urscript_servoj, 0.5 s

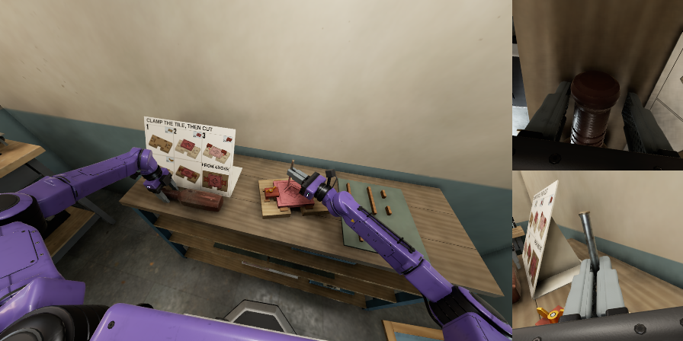R joints 33 44 129 98 -24 -15 83, 603 -64 148, 60 80 2, 80 -60 0, 7. L joints 95 67 62 77 86 80 64, 514 454 17, -2 -17 -99, 99 -12 0, 59. Torso joints 793. Base. Camera 129 11 649, 67 10 -73, 14 -99 0
servoj([0.5817, 0.7647, 2.2484, 1.7049, -0.4114, -0.2608, 1.4531]) # right
rq_move(235) # right
servoj([1.6600, 1.1699, 1.0743, 1.3437, 1.4940, 1.3989, 1.1238]) # left
rq_move(96) # left
set_torso([0.793])
set_base([0.000, 0.000, 0.0000])

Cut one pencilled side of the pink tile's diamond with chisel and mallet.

rq_move(254) # right
servoj([1.6625, 1.1849, 1.0745, 1.3670, 1.4887, 1.3886, 1.1633]) # left
rq_move(120) # left
set_base([0.000, 0.000, 0.0001])
